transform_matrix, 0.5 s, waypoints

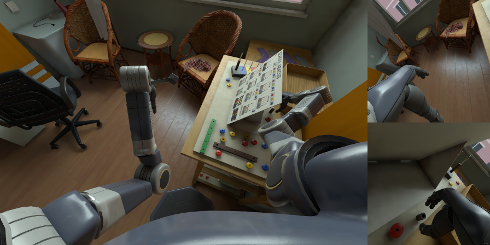R 490 -644 65, 0 0 -100, 99 -10 0, 44, tips 15 17 124, 24 76 125, 7 77 125, -10 40 66, -22 39 60. L 519 35 245, 0 0 -100, -100 0 0, 96, tips 15 12 123, 23 -106 124, 6 -106 125, -10 -40 66, -21 -39 60. Base. Head -11 57. Camera 102 -16 689, 53 -11 -84, -20 -98 0
right matrix: 0.101 0.995 -0.003 0.490 0.995 -0.101 -0.005 -0.644 -0.005 -0.003 -1.000 0.065; gripper: 0.044; thumb: 0.015 0.017 0.124; index: 0.024 0.076 0.125; middle: 0.007 0.077 0.125; ring: -0.010 0.040 0.066; little: -0.022 0.039 0.060
left matrix: 0.000 -1.000 -0.002 0.519 -1.000 0.000 0.002 0.035 -0.002 0.002 -1.000 0.245; gripper: 0.096; thumb: 0.015 0.012 0.123; index: 0.023 -0.106 0.124; middle: 0.006 -0.106 0.125; ring: -0.010 -0.040 0.066; little: -0.021 -0.039 0.060
base: 0.000 0.000 0.000
head: -0.199 1.001

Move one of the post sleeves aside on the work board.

right matrix: 0.109 0.994 -0.004 0.488 0.994 -0.109 -0.004 -0.641 -0.004 -0.004 -1.000 0.041; gripper: 0.033; thumb: 0.015 0.022 0.124; index: 0.024 0.071 0.125; middle: 0.007 0.071 0.125; ring: -0.011 0.040 0.066; little: -0.021 0.040 0.059
left matrix: 0.000 -1.000 -0.001 0.519 -1.000 0.000 0.001 0.035 -0.001 0.001 -1.000 0.245; ring: -0.010 -0.041 0.066
head: -0.202 1.001
